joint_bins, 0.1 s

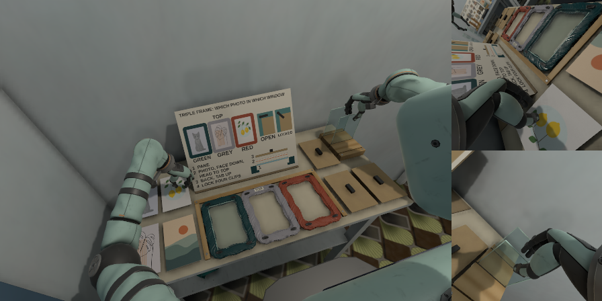R joints 52 78 -41 93 83 -65 50, 582 -403 162, 6 -1 -100, 100 -2 6, 24, tips 13 21 105, 18 58 105, 3 58 106. L joints 49 45 -25 76 108 -107 -34, 552 273 58, 10 24 -96, -3 97 24, 21, tips 12 -22 104, 18 -56 106, 4 -57 105. Torso joints 250. Base. Camera 82 198 659, 69 -14 -71, -27 -96 -7

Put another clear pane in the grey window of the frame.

128 128 128 128 128 128 128 55 128 130 128 128 126 128 128 126 128 128 128 128 128 128 128 128 68 128 128 128 128 128 128 128 128 128 128 128 128 128
